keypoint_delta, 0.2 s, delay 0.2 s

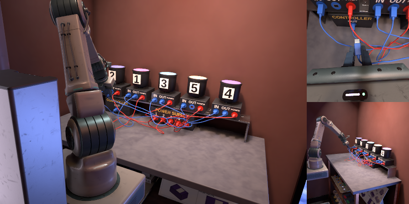R -225 337 1151, 17 82 55, 96 -1 -28, 15. Base. Camera 502, 2 30 95, 100 -6 0

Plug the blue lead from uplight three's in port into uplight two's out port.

R478503523519499496490499502 B500500500
